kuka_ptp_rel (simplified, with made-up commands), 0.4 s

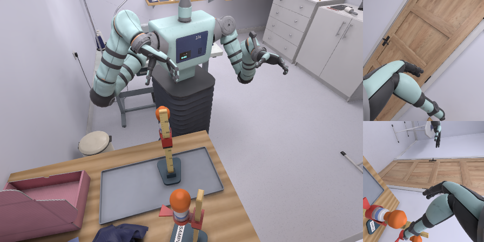R joints 42 63 24 133 129 -132 26, 388 -315 423, 57 -29 -77, 50 86 5, 80, tips 12 -7 104, 18 85 106, 3 85 105. L joints 35 16 -14 136 27 -86 136, 497 85 397, 61 -79 -4, -80 -61 -1, 81, tips 13 10 103, 18 -89 104, 3 -89 105. Torso joints 289. Base. Camera 870 -519 760, -61 35 -71, 51 86 -3

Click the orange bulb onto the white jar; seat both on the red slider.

R: PTP_REL {A1 1.34, A2 2.97, A3 -0.26, A4 0.18, A5 1.89, A6 1.34, A7 1.54}
R: GRIP(80.3)
